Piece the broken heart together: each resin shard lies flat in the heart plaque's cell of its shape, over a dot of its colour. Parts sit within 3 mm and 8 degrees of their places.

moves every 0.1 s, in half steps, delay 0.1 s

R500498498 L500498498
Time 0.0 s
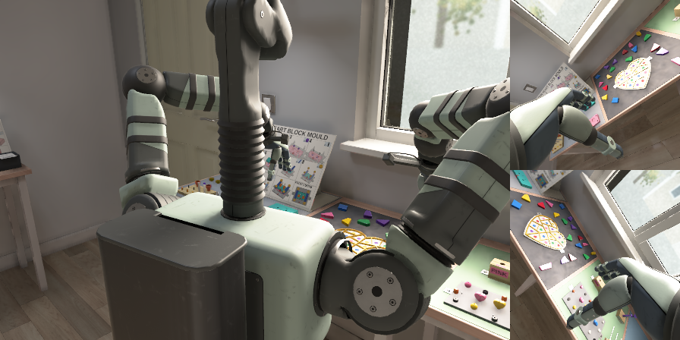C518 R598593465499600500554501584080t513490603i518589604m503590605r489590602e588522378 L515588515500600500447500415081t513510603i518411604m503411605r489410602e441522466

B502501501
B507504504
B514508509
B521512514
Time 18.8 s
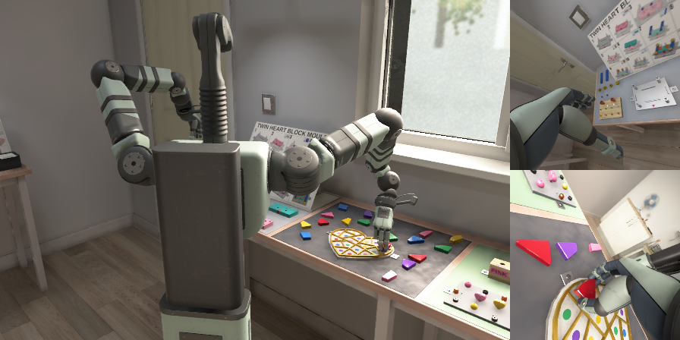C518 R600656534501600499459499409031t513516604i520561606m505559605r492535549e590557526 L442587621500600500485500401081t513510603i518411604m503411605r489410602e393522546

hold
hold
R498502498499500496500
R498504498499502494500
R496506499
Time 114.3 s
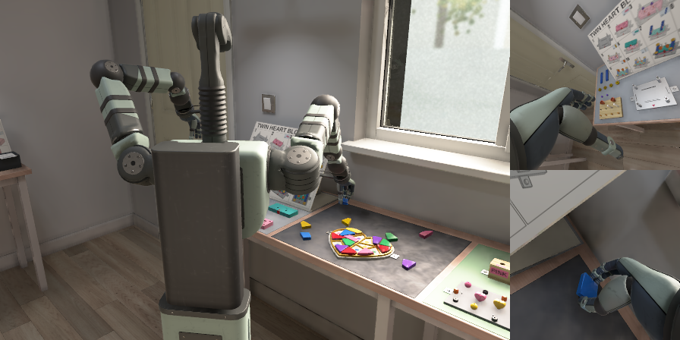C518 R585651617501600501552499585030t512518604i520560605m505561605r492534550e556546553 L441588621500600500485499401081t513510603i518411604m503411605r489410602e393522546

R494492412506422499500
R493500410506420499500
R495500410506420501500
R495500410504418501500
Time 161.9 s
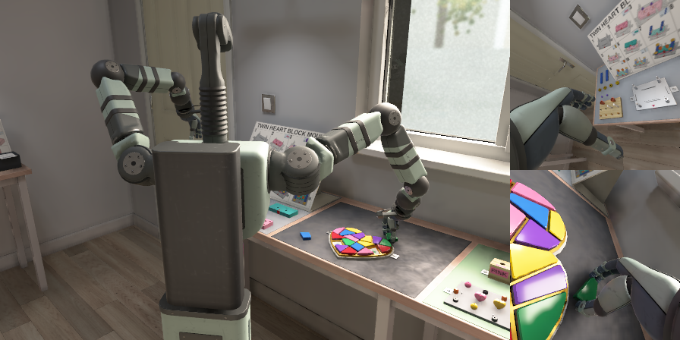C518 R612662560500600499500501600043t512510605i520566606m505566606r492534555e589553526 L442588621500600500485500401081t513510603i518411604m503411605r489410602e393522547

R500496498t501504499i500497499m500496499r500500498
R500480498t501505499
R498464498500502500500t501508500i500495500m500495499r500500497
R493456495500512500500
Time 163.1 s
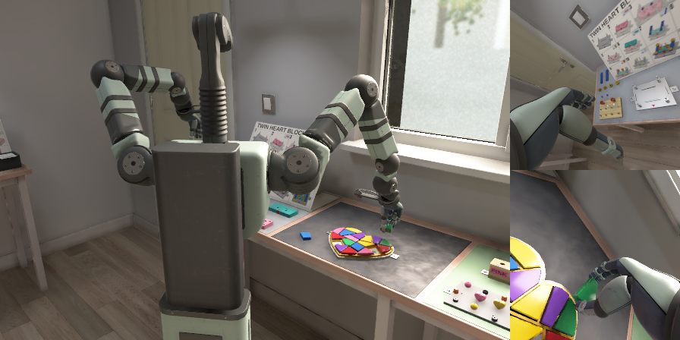C518 R607649552496600497576505565041t513510604i520564605m505564605r492535549e568533535 L442587621500600500485500401081t513510603i518411604m503411605r489410602e393522547

R479500471499588504500
R481498471499588504500
R481498469499588504500
R481498469501588504500
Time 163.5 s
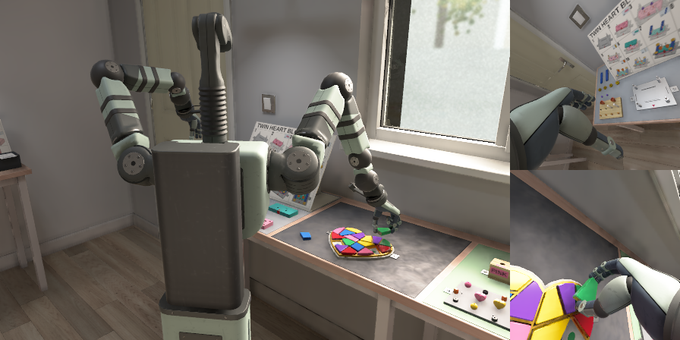C518 R602649547492600499599508508041t513510604i520564605m505564605r492535549e555534545 L442588621500600500485500401081t513510603i518411604m503411605r489410602e393522547

R481498471501588504500
R479500471501588504500
R479500471503586504500
R479500471503586504500
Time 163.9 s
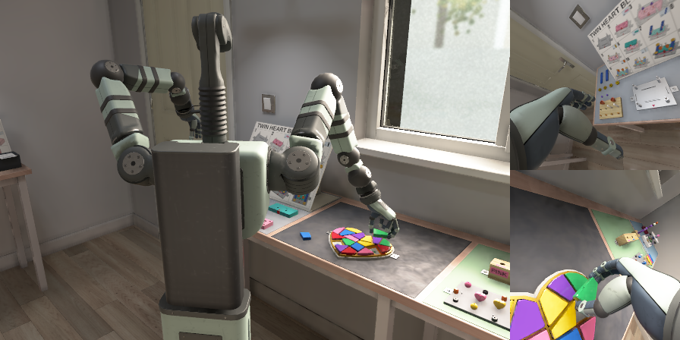C518 R598649541491599505588510453041t513510604i520564605m505564605r492535549e552534547 L442588621500600500485500401081t513510603i518411604m503411605r489410602e393522546

R479502471503584504500
R481508473502576502500
R484516478502564502500
R487520484502548502500
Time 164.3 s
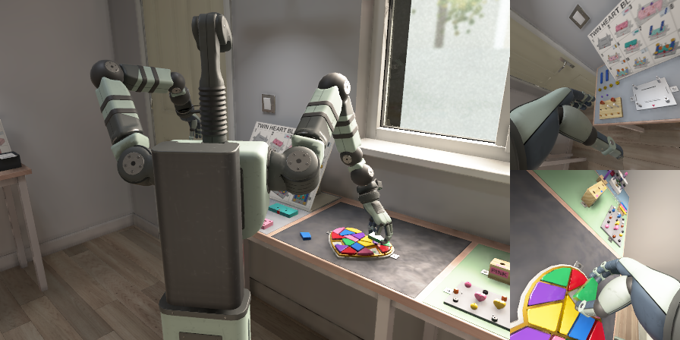C518 R594650536494599511545513412041t513510604i520564605m505564605r492535549e558534544 L442588621500600500485500401081t513510603i518411604m503411605r489410602e393522546

R492518489502532502500
R495510493500516500500
R497502496500504500500
hold
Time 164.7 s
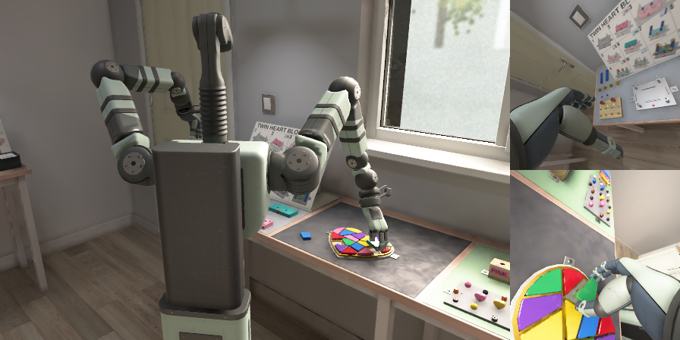C518 R593654533497599513520514403041t513510604i520564605m505564605r492535549e564537542 L442588621500600500485500401081t513510603i518411604m503411605r489410602e393522546

hold
R502504498500498502500
R503508495
R501510496502498502500
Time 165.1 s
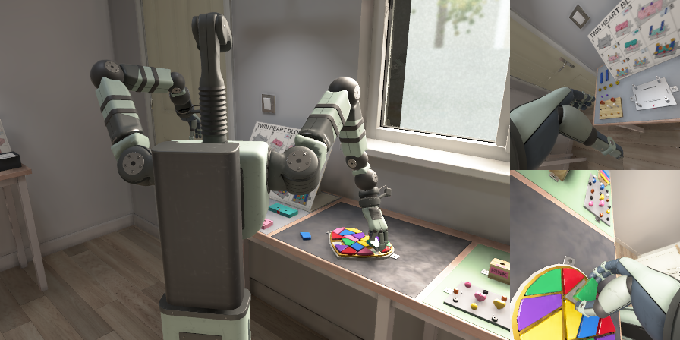C518 R593655533496599514521514403041t513510604i520564605m505564605r492535549e564537542 L442588621500600500485500401081t513510603i518411604m503411605r489410602e393522547

R500510498
R498508498500500500500
R498506498
hold
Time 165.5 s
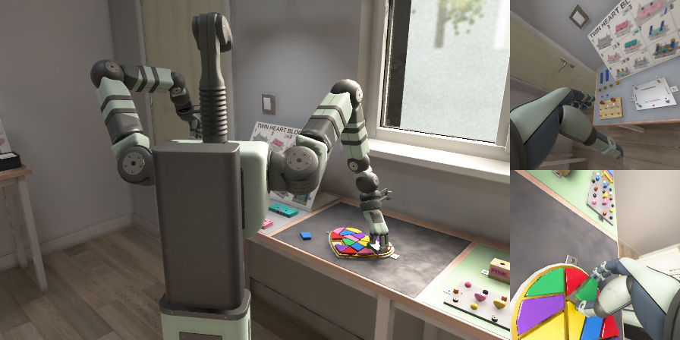C518 R593657533496599514521515403041t513510604i520564605m505564605r492535549e565539542 L442588621500600500485500401081t513510603i518411604m503411605r489410602e393522547

R500500498
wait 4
Rt500504500i500498500m500498500
Rt500501500i500499500m500499500
Rt500499500i500501500m500501500
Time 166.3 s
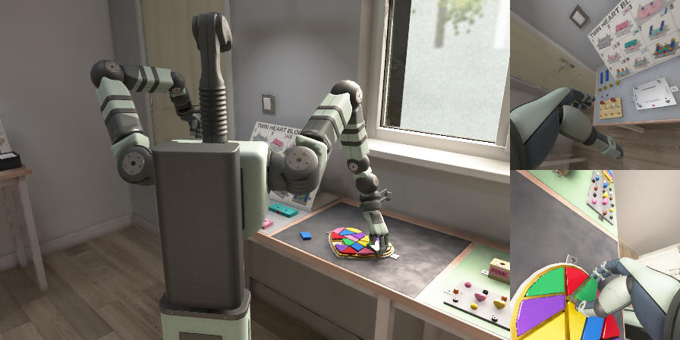C518 R593657533496599514521515403042t513510604i520564605m505565606r492535549e565539543 L442588621500600500485500401081t513510603i518411604m503411605r489410602e393522547

hold
Rt500499500i500502500m500502500
Rt500499500i500502500m500502500
Rt500496500i500504500m500505500
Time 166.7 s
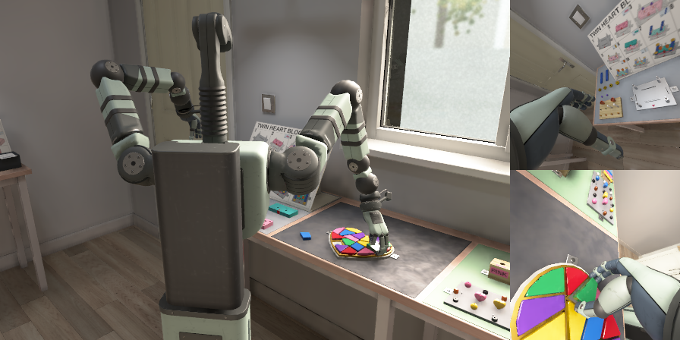C518 R593657533496599514521515403045t513508604i520566605m505566605r492535549e565539543 L442588621500600500485500401081t513510603i518411604m503411605r489410602e393522547

Rt500497500m500505500
Rt500499500i500503500m500504500r500499503
Rt500502500i500502500r500499504
R500492498t500502500r500499505
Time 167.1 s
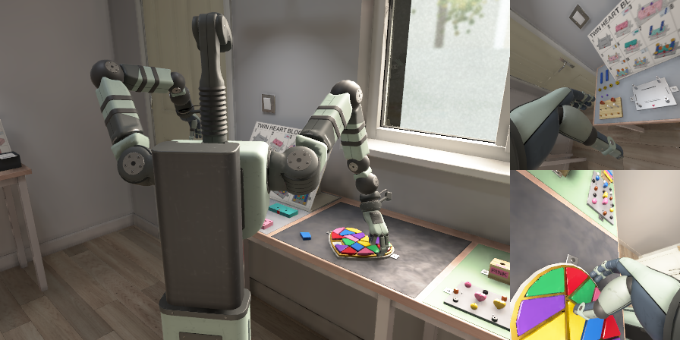C518 R593657533496599514521515403051t513506604i520569605m505570605r492535549e565539543 L442588621500600500485500401081t513510603i518411604m503411605r489410602e393522547

R500478498r500500504
R498476498
R498486498
Rr500500501
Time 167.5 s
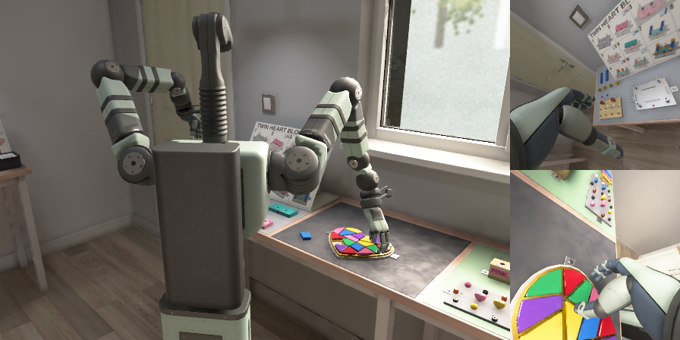C518 R593654533496599514521515403051t513507604i520571605m505571605r492534555e564536541 L442588621500600500485500401081t513510603i518411604m503411605r489410602e393522546

hold
hold
hold
R485484507500488500500t500499500i500502500m500502500
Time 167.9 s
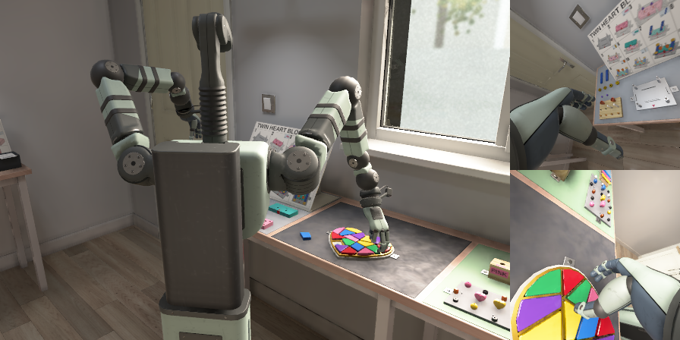C518 R593654533496599514521515403050t513507604i520571605m505571605r492534555e564536541 L442588621500600500485500401081t513510603i518411604m503411605r489410602e393522547

R468472517498476498500t500497500i500504500m500503500
R448478529495460497500m500503500
R432490540495446497500
R417498550495434497500
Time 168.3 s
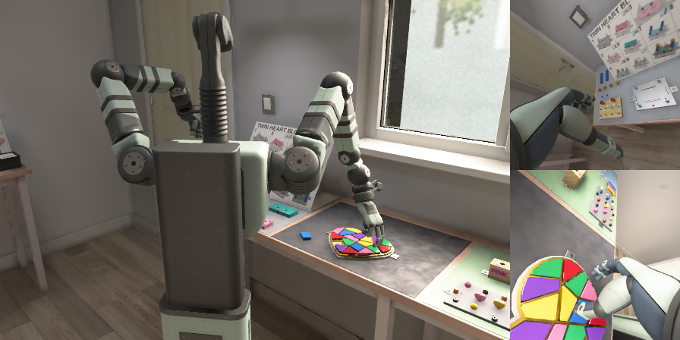C518 R585650538494599511542512410056t513505605i520574605m505574605r492534555e551533546 L442587621500600500485500401081t513510603i518411604m503411605r489410602e393522546

R410498555495426495500
R406498554495424493500
R408500554495424493500
R408508554497424494500e417514512
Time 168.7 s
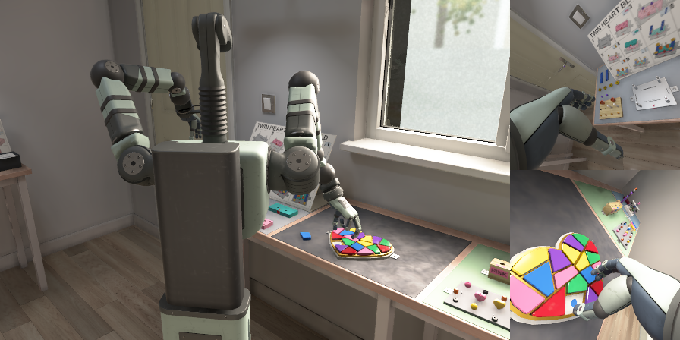C518 R566650550494600503583507445057t513505605i520574605m505574605r492534555e526533551 L441588621500600500485499401081t513510603i518411604m503411605r489410602e393522546

R410518555497426494500e456522513
R419522550499434494500e475530518
R432522542501444494500e479534520
R448522531501458496500e489532520
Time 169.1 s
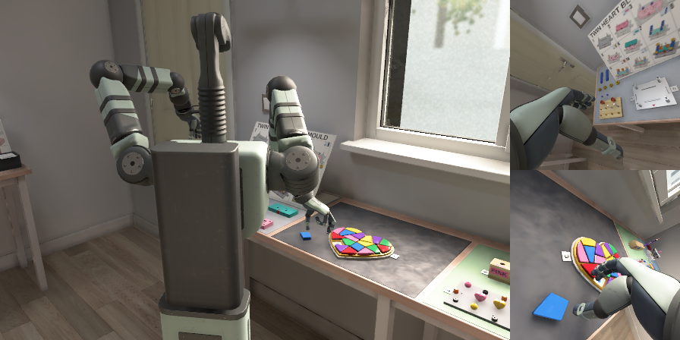C518 R547654561498600499600502494057t513505605i520574605m505574605r492534555e518538554 L441588621500600500485500401081t513510603i518411604m503411605r489410602e393522547

R466520518500472498500e495530517
R485512509500486500500e502518512
Re503506504
R502500498
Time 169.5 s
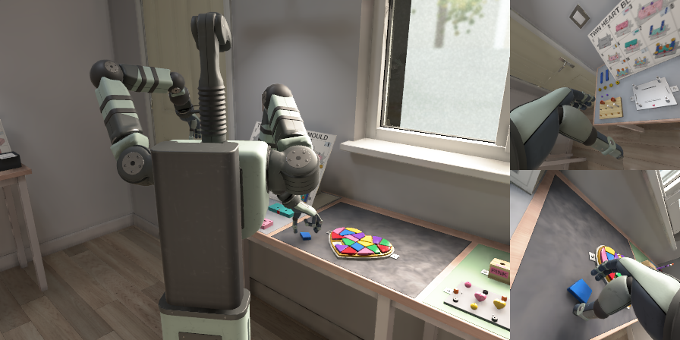C518 R541657565499600499599501512057t513505605i520574605m505574605r492534555e517542557 L441588621500600500485500401081t513510603i518411604m503411605r489410602e393522547

hold
hold
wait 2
R504500497
hold
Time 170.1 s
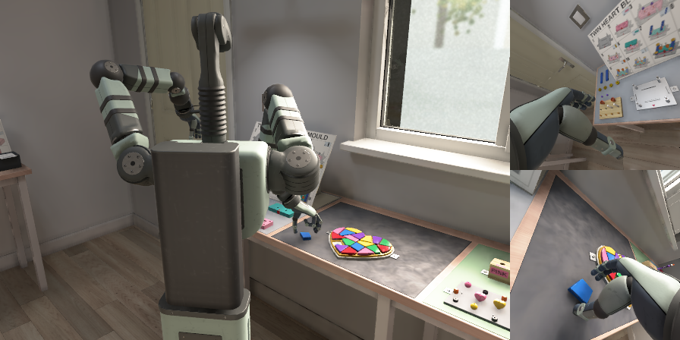C518 R541657565499600499599501512057t513505605i520574605m505574605r492534555e517542557 L441588621500600500485500401081t513510603i518411604m503411605r489410602e393522546

hold
hold
R502510498502500500500t500504500i500496500m500497500e508516509
R500520498t500507500i500493500m500493500e513528516
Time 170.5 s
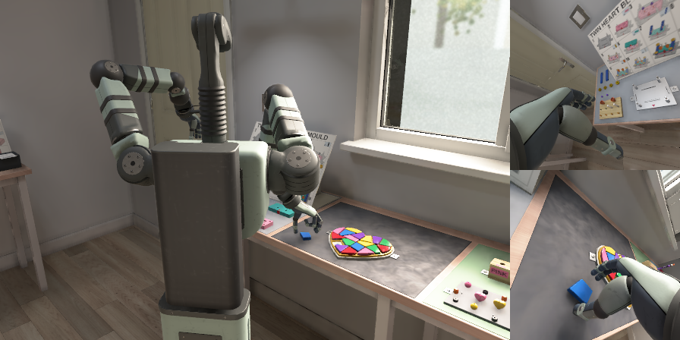C518 R541658565499600499599501512056t513505605i520574605m505574605r492534555e518543557 L441588621500600500485500401081t513510603i518411604m503411605r489410602e393522547

R500522500t500510500i500490500m500490500e513528516
R502518500t500511500i500489500m500489500e512524514
R502510498t500511500i500489500m500488500e510516509
Rt500510500i500489500m500489500
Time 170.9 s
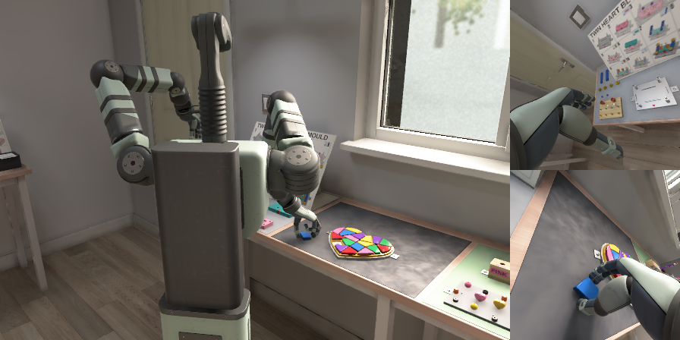C518 R541662565499600500599501512032t513517605i520561605m505561606r492534555e521548560 L441588621500600500485500401081t513510603i518411604m503411605r489410602e393522547

Rt500508500i500495500m500494500
Rt500500499i500499500m500499500
Rt501505498i499498499m500498498r500500499
R502498498t501507498i499497499m500497498r500500497
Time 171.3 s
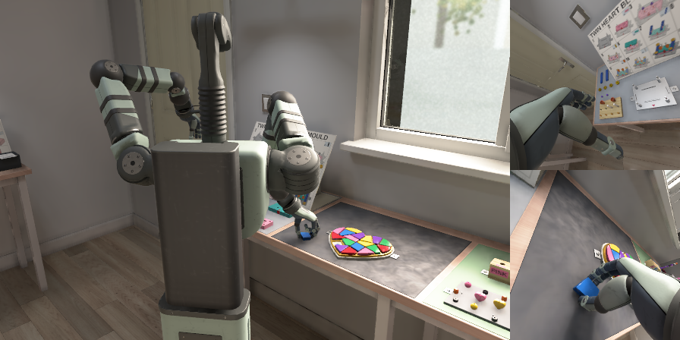C518 R541662565499600500599501512027t513518604i520558606m506558606r492534555e521548560 L441588621500600500485500401081t513510603i518411604m503411605r489410602e393522547

R502482498t501508498i499496499m500495498
R502466498t500508499i500496499
R507458503500490500500r500500498
R512460510500476502500r500500498
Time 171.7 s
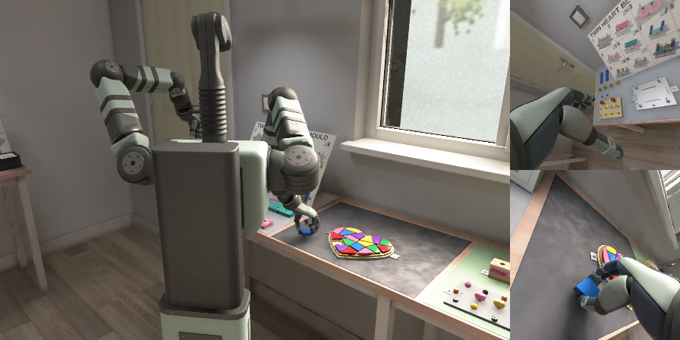C518 R541657565499600500599501513026t513519604i520558605m506557605r492534553e521544558 L441588621500600500485500401081t513510603i518411604m503411605r489410602e393522547

R522462521498458502500
R531468525499442504500r500500498
R534480525499430504500
R534494523497422505500
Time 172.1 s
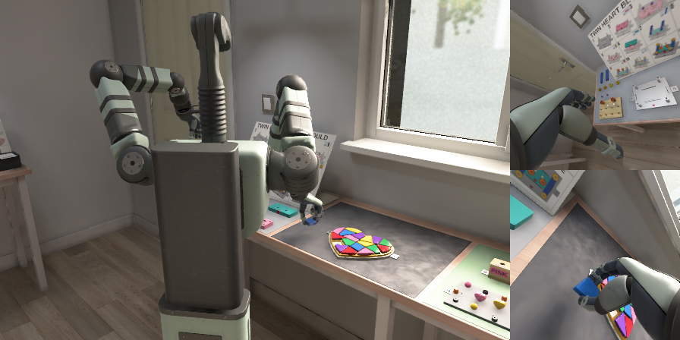C518 R547650570497600498585504552026t513519604i520557605m506557605r492534550e531534552 L441588621500600500485500401081t513510603i518411604m503411605r489410602e393522547

R531500513497424505500r500501499
R525500502497430505500e622490452
R519498495498434502500e627498436
R516498489498436500500m499496499r500501499
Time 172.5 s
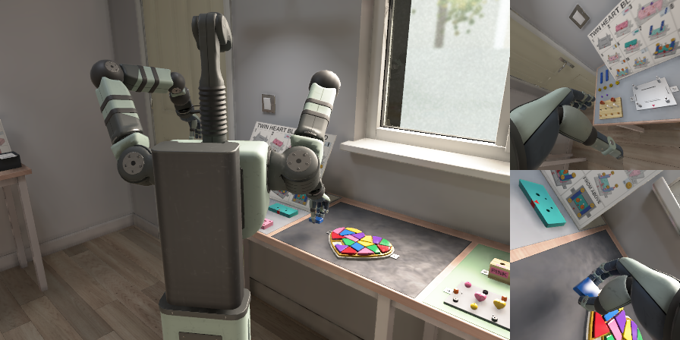C518 R552650572496600494548507587026t513519604i520557605m506557605r492535549e557532542 L442588621500600500485499401081t513510603i518411604m503411605r489410602e393522547

R515498483496436501500
R515500481496432501500
R515500479496426501500
R514498475496422499500
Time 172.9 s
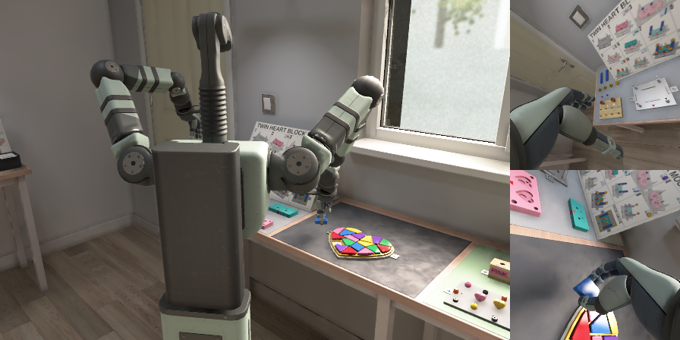C518 R556650569499600490509510599026t513519604i520557605m505557605r492536548e576535528 L442587621500600500485500401081t513510603i518411604m503411605r489410602e393522547

R514498471496420499500
R513498467495418497500
R515498465495416497500
R514498463495418495500
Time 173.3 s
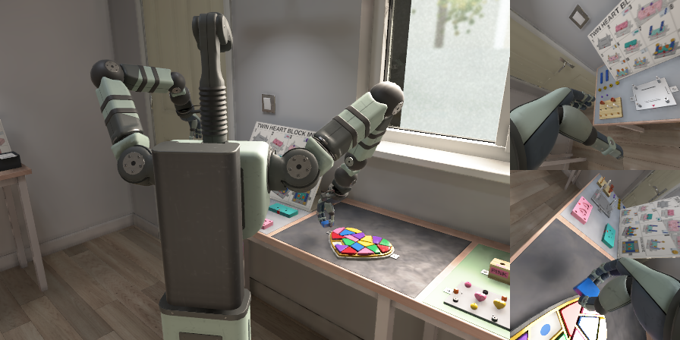C518 R560650562507599488445514583025t513519604i520557605m505557605r492536548e585538514 L442588621500600500485500401081t513510603i518411604m503411605r489410602e393522547

R514500459495420495500
R511500458495420495500
R511500456497418494500
R512506460499424494500e481494530
